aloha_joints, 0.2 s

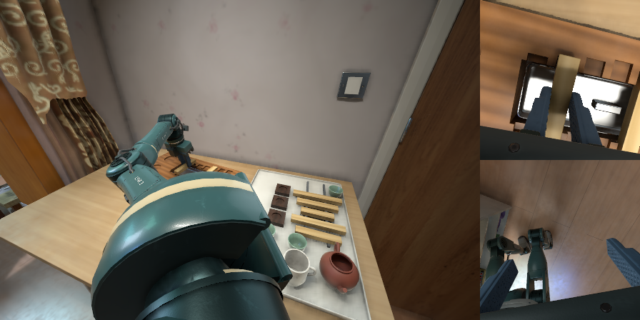R joints -4 122 30 109 -51 100 -148, 336 -344 1115, 0 0 -100, 0 -100 0, 110. L joints 110 123 -88 50 -104 84 -28, 8 832 867, 17 19 -97, 72 -69 0, 23. Torso joints 314. Base. Head 75 29. Camera 53 88 1269, 23 85 -48, 96 -27 0
[1.923, 2.145, -1.542, 0.878, -1.811, 1.463, -0.482, 0.21, -0.070, 2.124, 0.522, 1.904, -0.898, 1.743, -2.578, 1.00, 0.314, 0.000, 0.000, 0.000, 1.302, 0.500]

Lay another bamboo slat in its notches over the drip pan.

[1.936, 2.148, -1.566, 0.879, -1.807, 1.448, -0.481, 0.12, -0.069, 2.124, 0.522, 1.904, -0.898, 1.743, -2.578, 1.00, 0.314, 0.000, 0.000, 0.000, 1.300, 0.500]
